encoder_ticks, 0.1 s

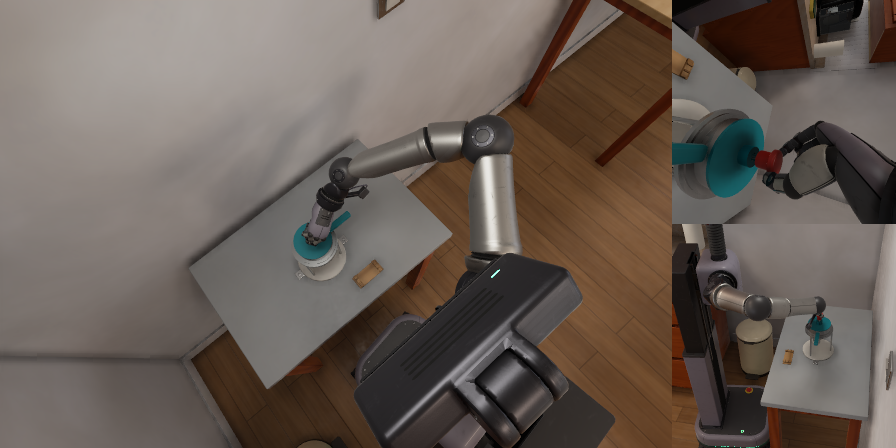R joints 122 48 43 107 -18 -38 -130, 471 -49 225, 46 34 -82, -60 80 0, 15, tips 12 20 104, 12 57 105, 6 38 53, -9 36 47. Torso joints 834. Base. Camera 139 55 1113, 31 -17 -93, -72 -69 -11
3442,2594,2535,3266,1839,1614,564,15,12,20,104,12,57,105,6,38,53,-9,36,47,834,0,0,2048

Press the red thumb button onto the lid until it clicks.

3453,2594,2535,3267,1839,1608,573,1,13,39,99,15,39,100,6,38,53,-9,36,47,835,0,0,2048
